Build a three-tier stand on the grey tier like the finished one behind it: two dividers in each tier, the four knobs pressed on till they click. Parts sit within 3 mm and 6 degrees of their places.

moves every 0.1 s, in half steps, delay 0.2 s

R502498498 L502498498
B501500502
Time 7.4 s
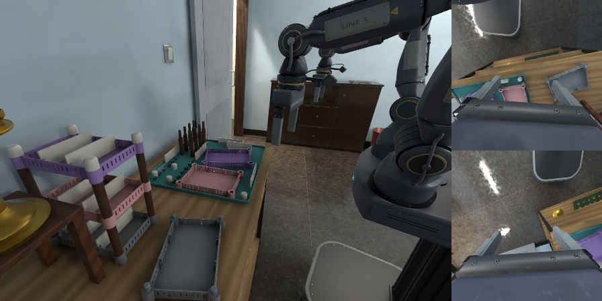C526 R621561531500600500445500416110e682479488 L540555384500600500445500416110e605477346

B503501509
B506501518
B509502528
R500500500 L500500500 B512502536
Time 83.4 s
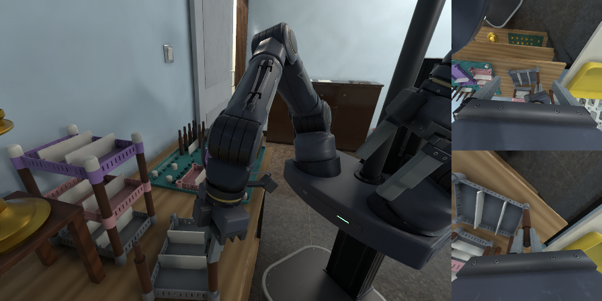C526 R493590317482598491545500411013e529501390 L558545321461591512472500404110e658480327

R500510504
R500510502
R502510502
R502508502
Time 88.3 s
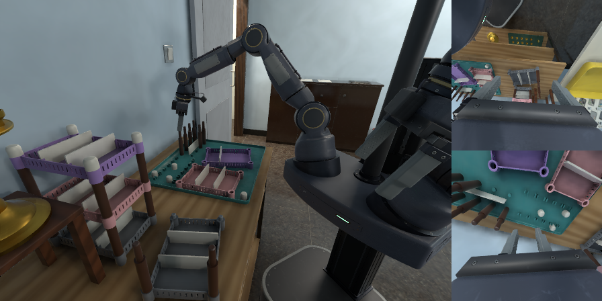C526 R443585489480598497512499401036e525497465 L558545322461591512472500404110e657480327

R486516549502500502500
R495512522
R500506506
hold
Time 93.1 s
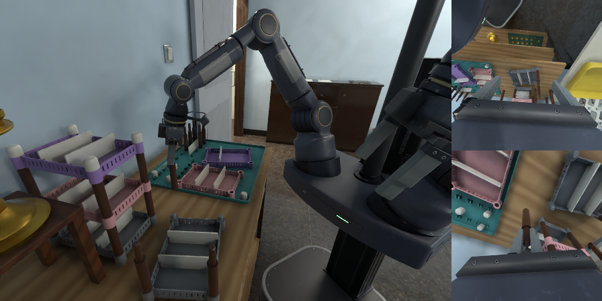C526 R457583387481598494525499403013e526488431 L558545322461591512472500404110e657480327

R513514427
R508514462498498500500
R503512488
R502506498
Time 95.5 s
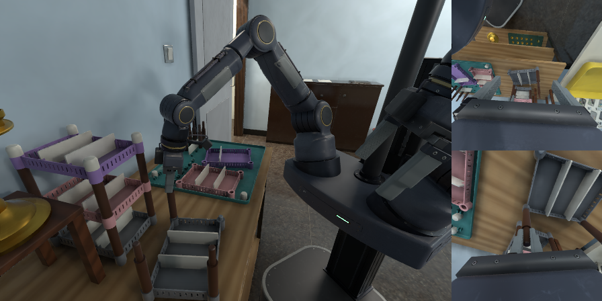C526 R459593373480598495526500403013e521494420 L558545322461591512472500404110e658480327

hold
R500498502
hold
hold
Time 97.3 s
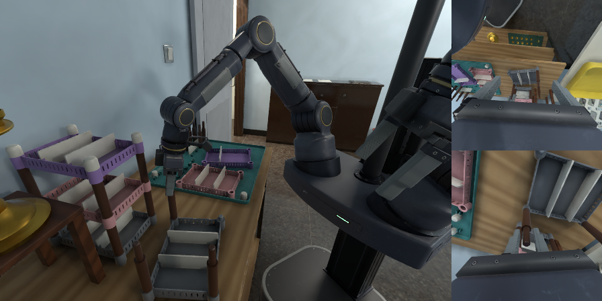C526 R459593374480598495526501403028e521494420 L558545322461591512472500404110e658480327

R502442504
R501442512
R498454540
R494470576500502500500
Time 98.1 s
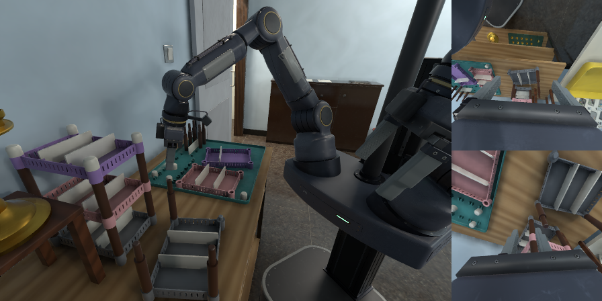C526 R457578393479598495525501403036e528486435 L558545322461591512472500404110e657480327

R488500635500504500500
R490502633500506500500
R488502635500506500500
R489502637500506500500
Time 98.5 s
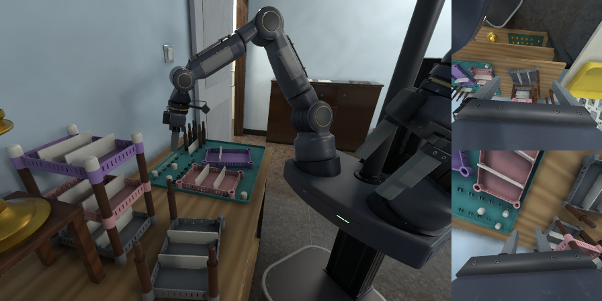C526 R453579426479598496521500402036e532485447 L558545322461591512472500404110e657480327

R488504635
R488506633502504500500
R488506635502506500500
R489508637500506502500
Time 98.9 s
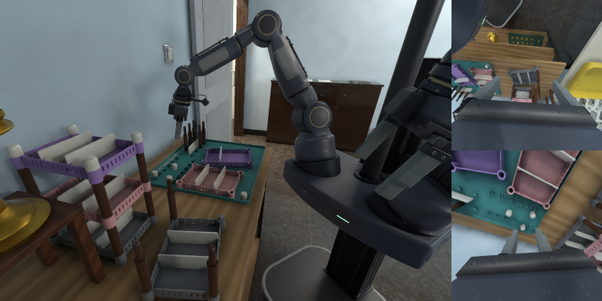C526 R450580452479598496518500402036e532487455 L558545322461591512472500404110e657480327

R488508631500504502500
R488510633500504500500
R490512629500504500500
R490516627
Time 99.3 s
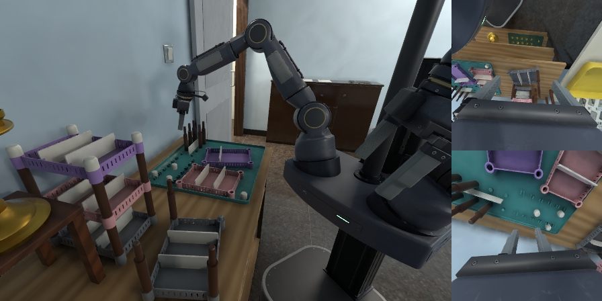C526 R447582481479598497515500401036e527494464 L558545322461591512472500404110e657480327

R491518605502502502500
R494520580
R496516546
R501512518
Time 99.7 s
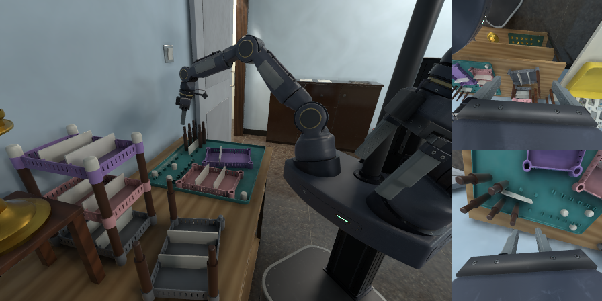C526 R445586507479598498513500401036e521505473 L558545322461591512472500404110e657480327

R502506504
hold
R502498500
hold
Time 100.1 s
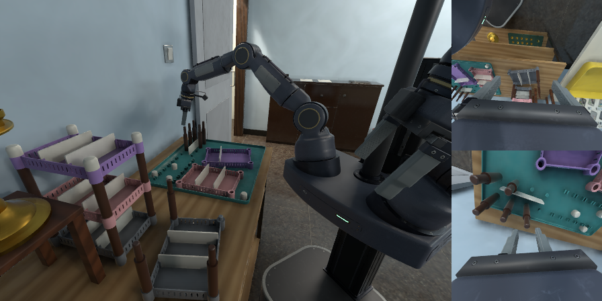C526 R444589511479598498513501401036e521507474 L558545322461591512472500404110e657480327

hold
hold
hold
R504496496
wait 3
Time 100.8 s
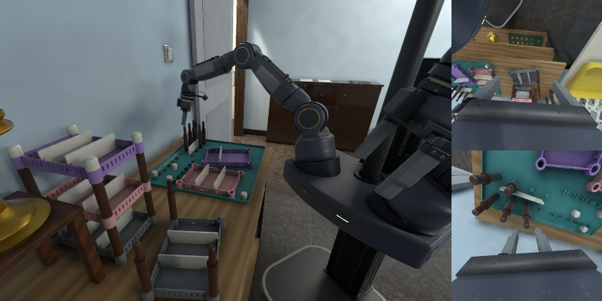C526 R444588511479598498513501401036e521507474 L558545322461591512472500404110e657480327

R502516500
R502534500
R502546498498500500500
R502550498
R502542498
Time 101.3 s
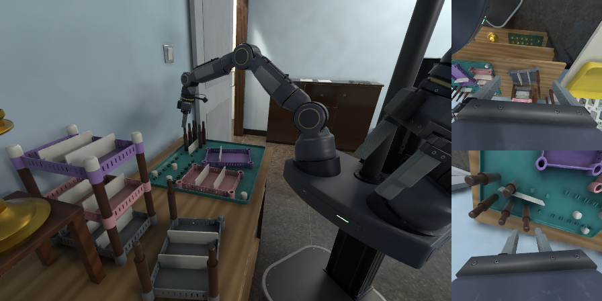C526 R444594511479598498513501401036e519509475 L558545322461591512472500404110e657480327

R502526500500500500464
R502510500
hold
hold
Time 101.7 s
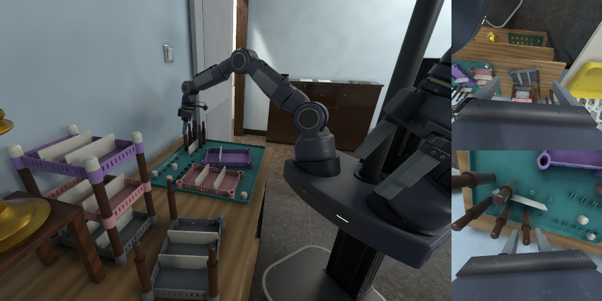C526 R444602511479598497513500401036e518513476 L558545322461591512472500404110e657480327

hold
hold
hold
hold
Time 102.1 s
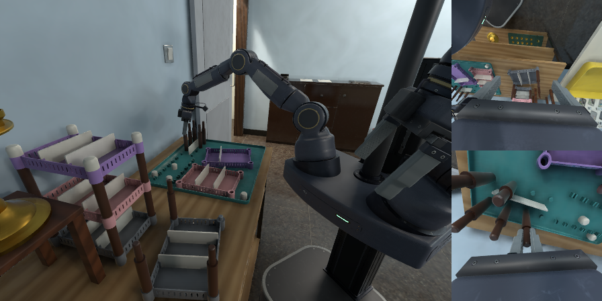C526 R444602511479598497513500401013e518513476 L558545322461591512472500404110e657480327

R502472498
R502448496
R501434480
R500434454
R506446416500498500500
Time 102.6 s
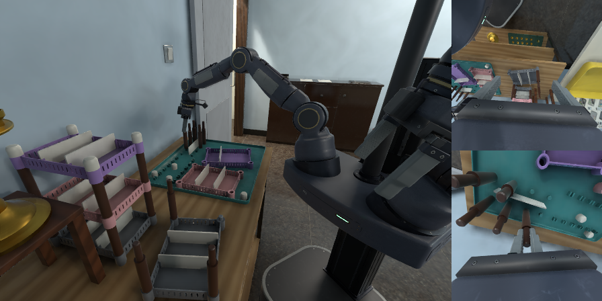C526 R444595510479598497513500401013e520508474 L558545322461591512472500404110e657480327

R516460383
R526472367500496500500
R532480368500496498500
R536486368500496498500
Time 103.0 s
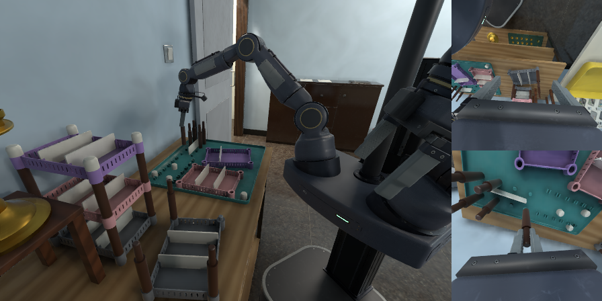C526 R446585490479598497514500401013e526495464 L558545322461591512472500404110e657480327

R538488366500496500500
R542492370498496500500
R546492370498494500500
R548494372500494498500
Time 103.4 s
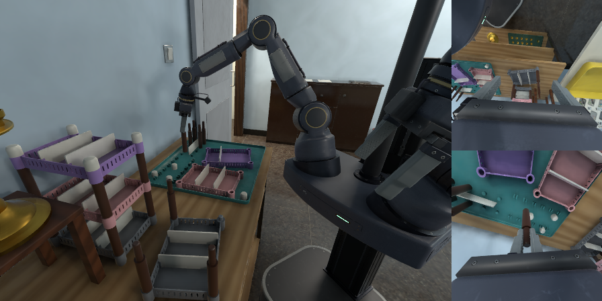C526 R455582457479598497517500401013e535486456 L558545322461591512472500404110e657480327

R550496371500496498500
R552498373498496500500
R554498373498494500500
R556500375
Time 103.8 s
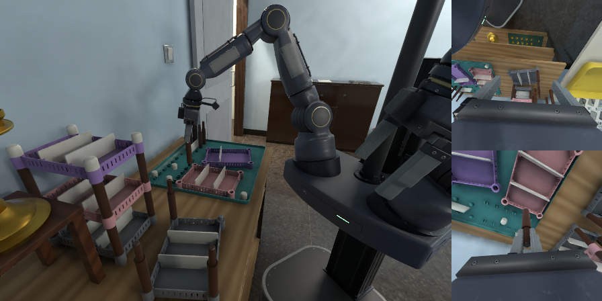C526 R464581432480598496521500402013e540481450 L558545322461591512472500404110e657480327

R560502373500496500500
R562502375500496500500
R564504375500496500500
R564506381e488502457
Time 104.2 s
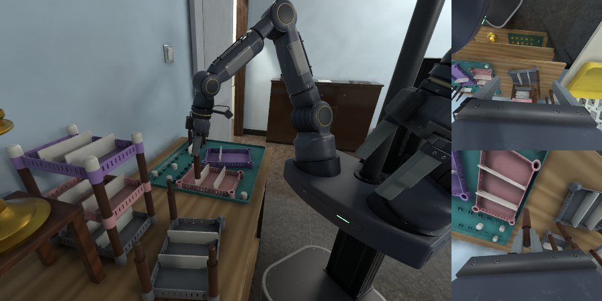C526 R476582404480598495524500403013e541480443 L558545322461591512472500404110e657480327

R565510387498498500500e486504451
R558514409
R545516434
R526516463
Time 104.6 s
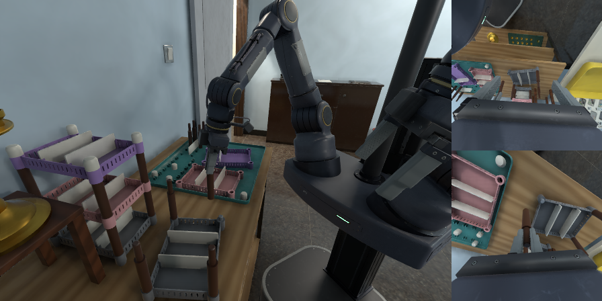C526 R490584379480598495526500403013e539480432 L558545322461591512472500404110e657480327

R511514485
R504508498
hold
hold
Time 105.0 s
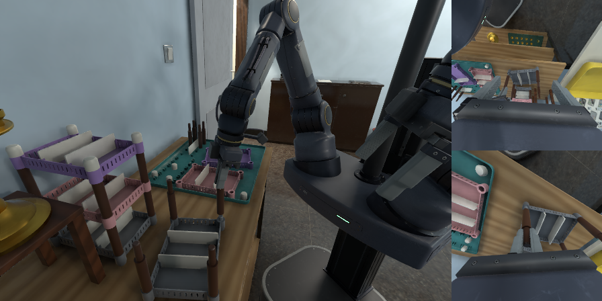C526 R495588371480598494526500403013e538481427 L558545322461591512472500404110e657480327

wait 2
R500498502
R500500504
R500500504
hold
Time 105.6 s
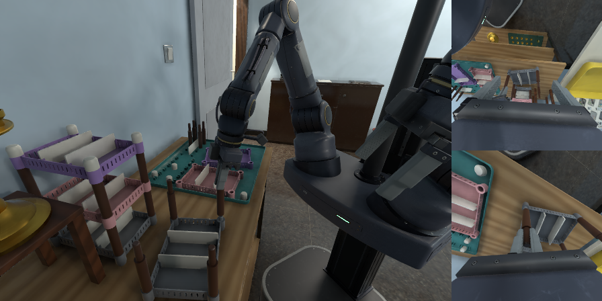C526 R495588372480598494526500403013e538481427 L558545322461591512472500404110e657480327

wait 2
R502502502500498500500
R504508502
R504510500
R502510500502500500500
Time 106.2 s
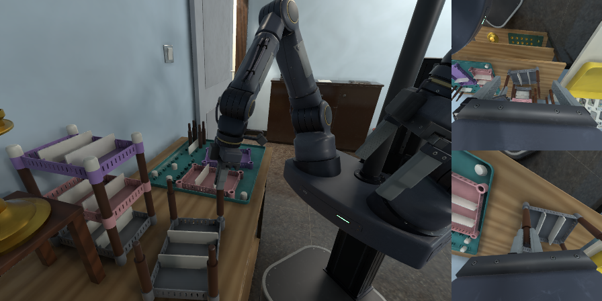C526 R495588372480598494527500404013e537481427 L558545322461591512472500404110e657480327

R502510502
R502510502
R502510502
R502510502
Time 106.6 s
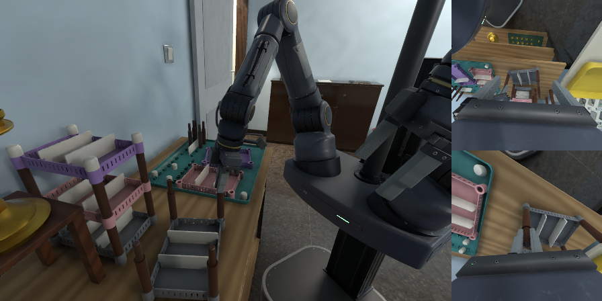C526 R495591372480598495527500404013e536482425 L558545322461591512472500404110e657480327

R500510502
R500510502
R502508502
R502498502
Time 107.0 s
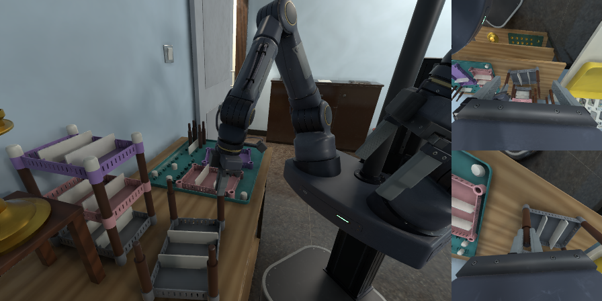C526 R495594372480598495527500404013e535483424 L558545322461591512472500404110e657480327

hold
hold
hold
hold
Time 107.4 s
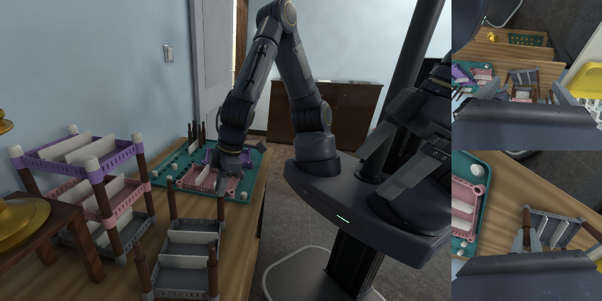C526 R495594372480598495527500404013e535482424 L558545322461591512472500404110e657480327

hold
R502498502500500500515
hold
hold
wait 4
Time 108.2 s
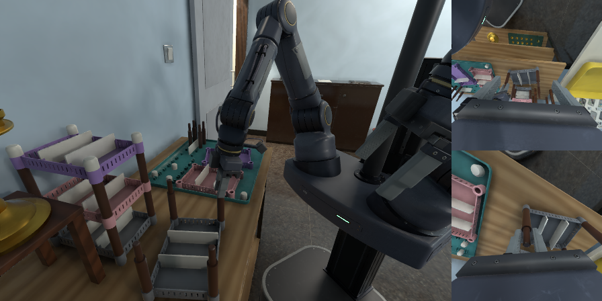C526 R495594372480598495527500404028e535482424 L558545322461591512472500404110e657480327

R500486500
R500464500
R502448504
R500442506
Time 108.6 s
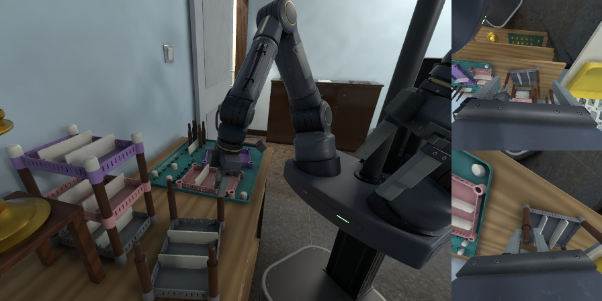C526 R495589372480598495527500404028e537482426 L558545322461591512472500404110e657480327

R493454526500504500500
R485478559500510500500
R474498591500522500500
R467508614500534498500
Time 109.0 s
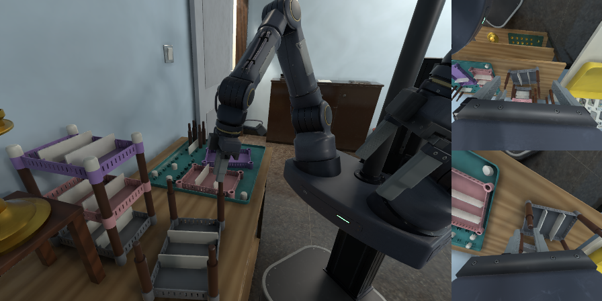C526 R492581381480598496521500402028e541479434 L558545321461591512472500404110e657480327

R464514624500544498500
R464518626500552500500
R466520626500560498500
R466520626500564498500
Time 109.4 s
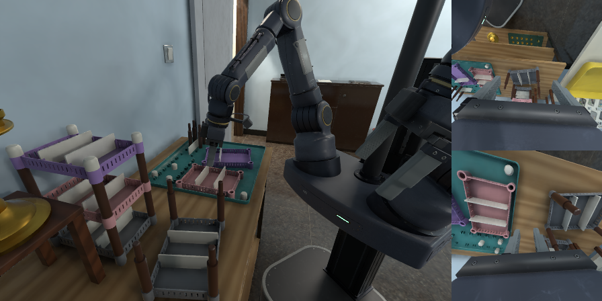C526 R485584404480598502491500400028e544478442 L558545322461591512472500404110e657480327

R464522628500570498500
R466524626500572498500
R466524622500574498500
R466524624500576500500
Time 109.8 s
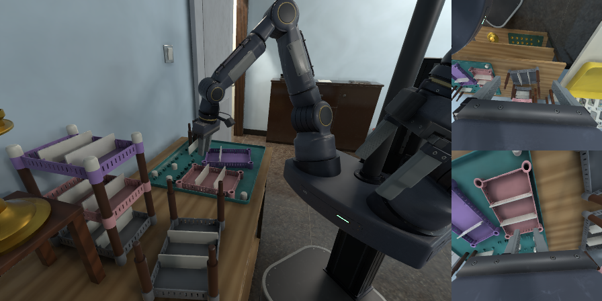C526 R477589432486599510443500418028e541480445 L558545322461591512472500404110e657480327

R466526626500576500500
R468526622500572500500
R468526622500568500500
R468526622498564500500
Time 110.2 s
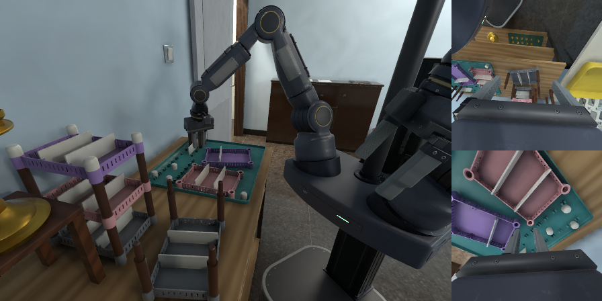C526 R469595459494599515407500463028e531486445 L558545322461591512472500404110e657480327

R468528622498560500500
R466532622498554500500
R467532616500544502500
R469534612500536502500
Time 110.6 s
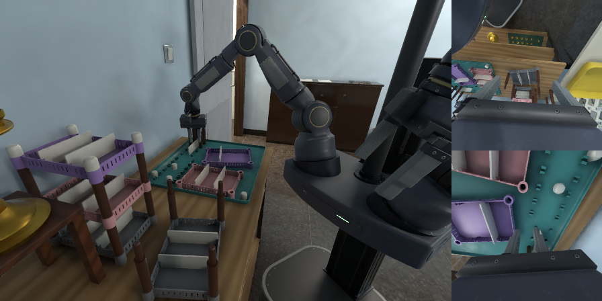C526 R461602486502599514400501509028e517498451 L558545322461591512472500404110e657480327

R473532595500524502500
R479530573500510502500
R488524545
R495516520
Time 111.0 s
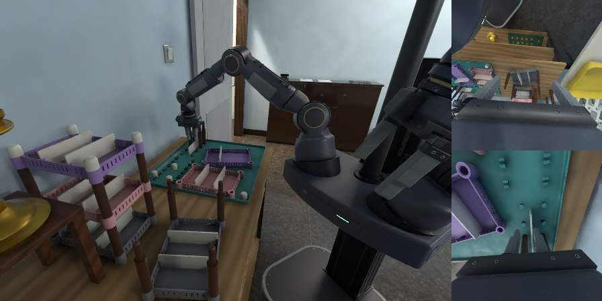C526 R455610507504599513404501528028e508513460 L558545322461591512472500404110e657480327

R500508506
hold
hold
hold
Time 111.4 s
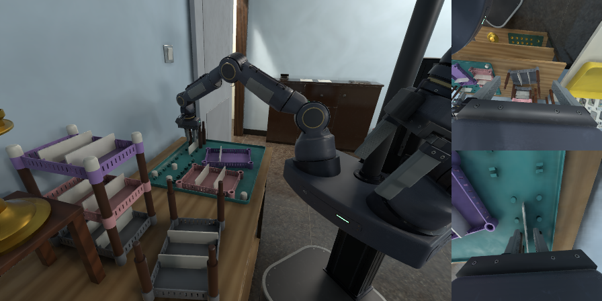C526 R454613510504599513404500527028e507517462 L558545322461591512472500404110e657480327

hold
hold
R502496498
R504496496
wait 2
R502500500
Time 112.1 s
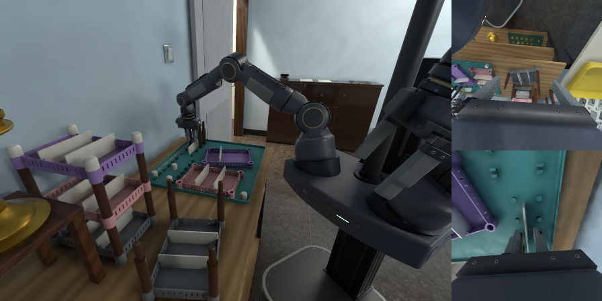C526 R454612509504599513404500527028e508516462 L558545322461591512472500404110e657480327

R502518502500502500500
R504538502
R504540500
R504532500500500500472
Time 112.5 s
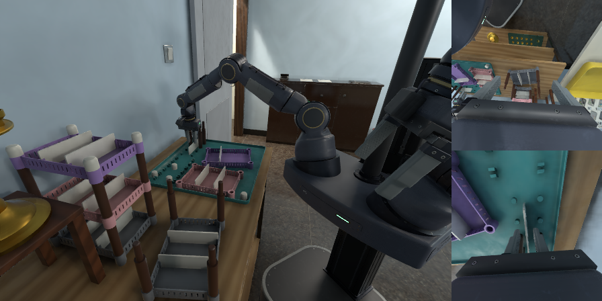C526 R454618510504599513404500528028e506519462 L558545322461591512472500404110e657480327

R504516500
hold
R502498500
hold
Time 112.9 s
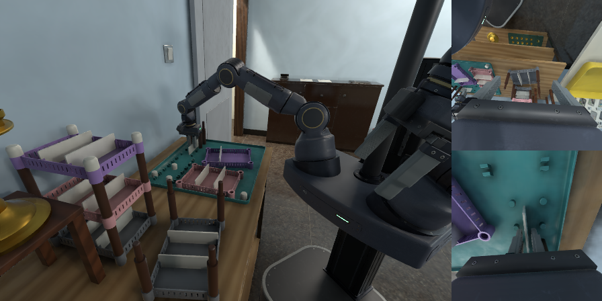C526 R454621510504599513404500528004e505521463 L558545322461591512472500404110e657480327

hold
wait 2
R502476498
R502450498
R502426500
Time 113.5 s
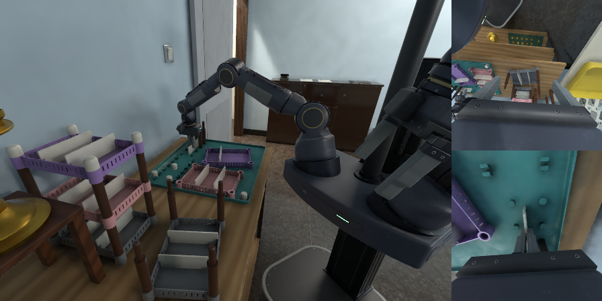C526 R454621510504599513404500528003e506520463 L558545322461591512472500404110e657480327

R504412500e526456499
R502406500
R502404498
R504394492500498500500
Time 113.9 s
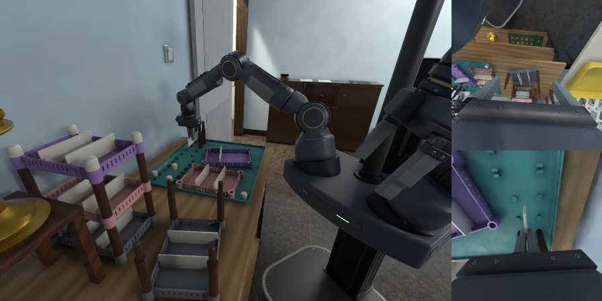C526 R454605510504599513404500528003e511511462 L558545322461591512472500404110e657480327

R507386480500496500500
R524404457500494500500
R547438438500492500500
R574478424500490500500
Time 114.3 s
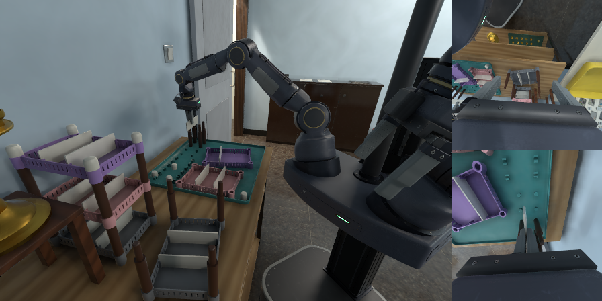C526 R455582506503599514403500526003e519499458 L558545322461591512472500404110e657480327

R594518421500488498500
R603544431500486498500
R605558441500486498500
R608566453500488498500
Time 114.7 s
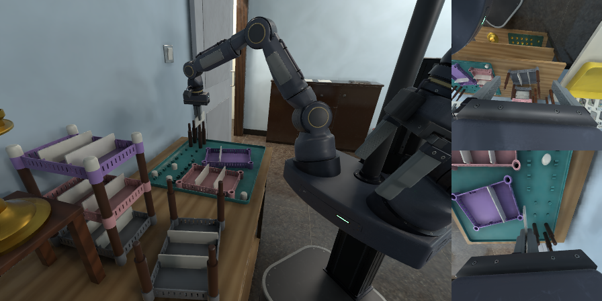C526 R472580490502599514402500518003e536485453 L558545322461591512472500404110e657480327

R610572461498488498500
R607574471498490500500
R601576477500492500500
R581568486500494500500
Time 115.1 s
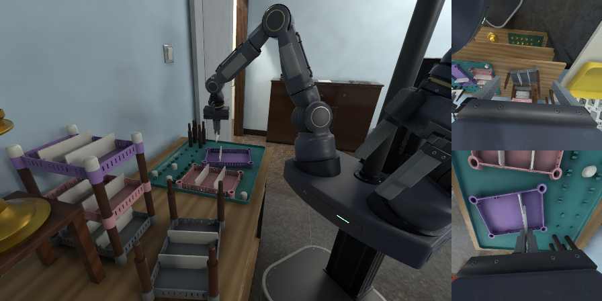C526 R495596481501599514400500508003e545480454 L558545322461591512472500404110e657480327

R558554495
R532534500
R512520499500500498500
hold
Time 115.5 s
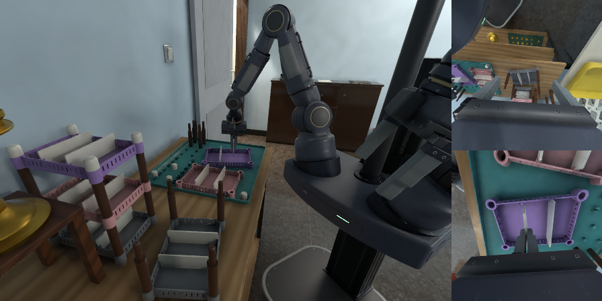C526 R511609479501599514400500504003e542482455 L558545322461591512472500404110e657480327

hold
hold
hold
hold
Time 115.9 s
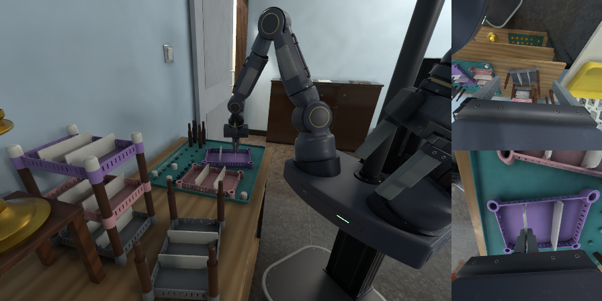C526 R511611478501599514400501504003e540482455 L558545322461591512472500404110e657480327

R500500502
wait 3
R502502500
R504506500
R504510500500498502500
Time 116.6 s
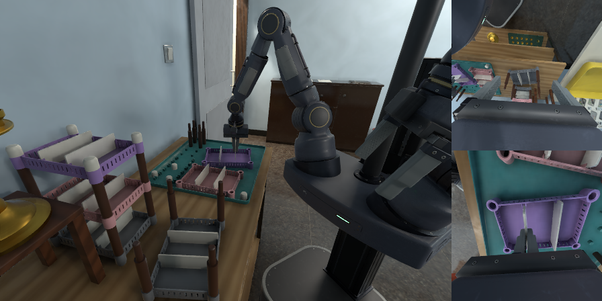C526 R511611479501599514400501504003e540483455 L558545322461591512472500404110e657480327

R502510500
R502510500
R502510500
R500510500
